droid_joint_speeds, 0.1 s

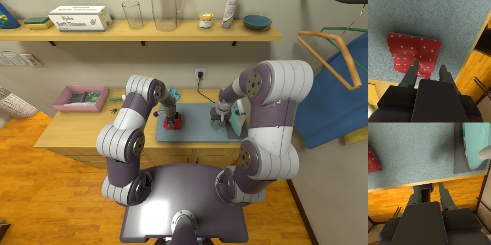R joints -1 13 20 114 -1 33 -1, 392 -187 1071, 0 0 -100, 3 -100 0, 46. L joints -15 34 31 86 0 29 -75, 458 81 961, 0 0 -100, -100 0 0, 54. Torso joints 812. Base. Head 0 57. Camera 12 0 1674, 54 0 -84, 0 -100 0

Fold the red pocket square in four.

[0.00, 0.00, 0.00, 0.00, 0.00, 0.00, 0.00, 0.51, -0.01, 0.06, 0.08, 0.00, -0.05, -0.21, 0.05, 0.43, 0.000, 0.000, 0.000, 0.00, 0.00, 0.00]
